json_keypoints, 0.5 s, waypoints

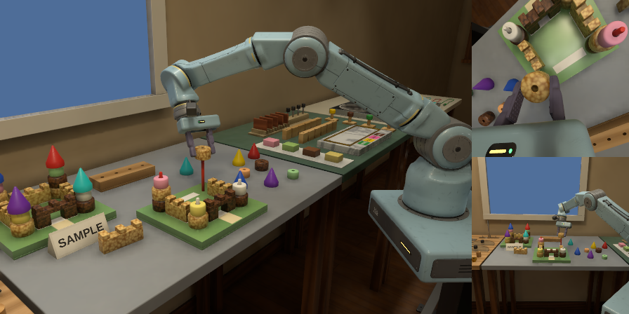R 672 -40 131, -21 45 -87, 91 42 0, 40. Camera 609 892 439, -4 -94 -33, -100 4 1
{"arm": {"points": [696.4, -94.9, 234.8, 644.2, -53.0, 130.8, 698.9, -27.7, 130.9]}}

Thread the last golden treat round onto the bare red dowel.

{"arm": {"points": [696.3, -94.8, 193.1, 645.2, -52.2, 89.1, 697.5, -28.1, 89.3]}}
